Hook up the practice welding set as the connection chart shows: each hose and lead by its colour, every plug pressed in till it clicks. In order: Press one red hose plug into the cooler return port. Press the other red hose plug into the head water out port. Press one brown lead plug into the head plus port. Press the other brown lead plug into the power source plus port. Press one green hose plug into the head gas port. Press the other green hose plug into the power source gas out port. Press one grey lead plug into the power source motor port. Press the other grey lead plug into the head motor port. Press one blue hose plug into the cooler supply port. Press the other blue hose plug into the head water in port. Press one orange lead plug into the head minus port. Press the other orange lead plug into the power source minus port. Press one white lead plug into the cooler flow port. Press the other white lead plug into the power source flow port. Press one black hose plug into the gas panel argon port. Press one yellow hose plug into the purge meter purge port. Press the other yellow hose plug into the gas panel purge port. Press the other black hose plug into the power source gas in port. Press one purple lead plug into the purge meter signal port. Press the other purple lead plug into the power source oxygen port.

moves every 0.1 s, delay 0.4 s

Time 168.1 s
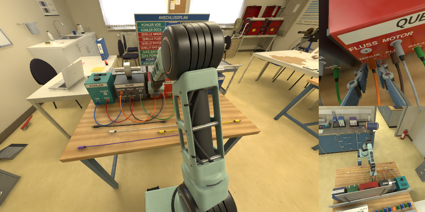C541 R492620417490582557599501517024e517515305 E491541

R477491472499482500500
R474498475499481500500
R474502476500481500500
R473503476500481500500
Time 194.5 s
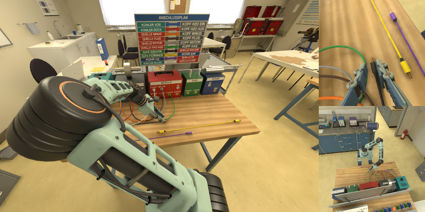C541 R505627366557581513510509401025e469531278 E491541

hold
R500500500500500500475
hold
hold
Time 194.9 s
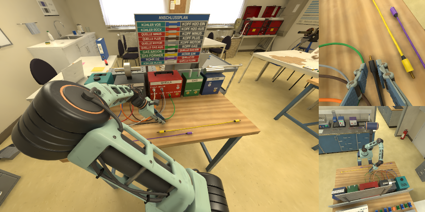C541 R505632366557581513510509401025e467533279 E491541

hold
hold
hold
R500498500
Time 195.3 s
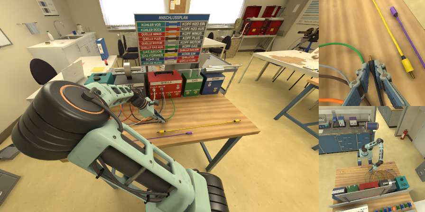C541 R505632366557581513510509401015e467533279 E491541

R500491500
R502482500
R508472500499498500500
R516466501498495500500
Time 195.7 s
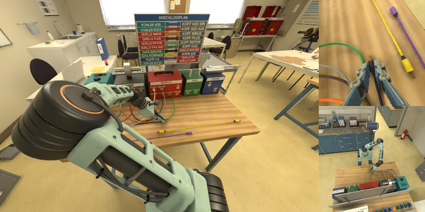C541 R505632366557581513510509401014e467533279 E491541

R528472502496491500500
R539482503494487499500
R543491504494485498500
R542495504494484497500
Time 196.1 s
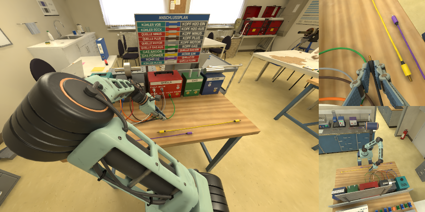C541 R508622366556581514512509401014e471529277 E491541

R541497503494483497500
R543497503495483497500
R544498504495483498500
R543499504496483498500
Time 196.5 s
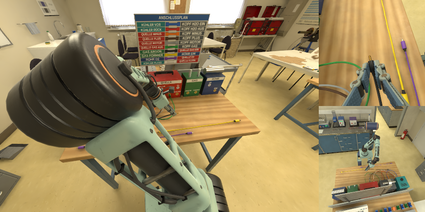C541 R524615368554582518531500405014e483519276 E491541

R544499504497482497500
R543498504498482497500
R543498504498483498500
R544499504498483498500
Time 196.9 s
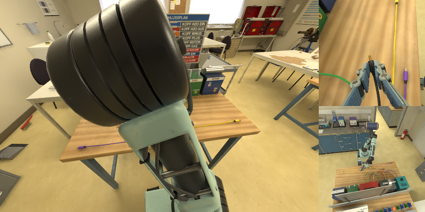C541 R543614370552582525555491417014e496512277 E491541

R545499504499482499500
R542498505500483500500
R534498507501486500500
R524498511501489500500
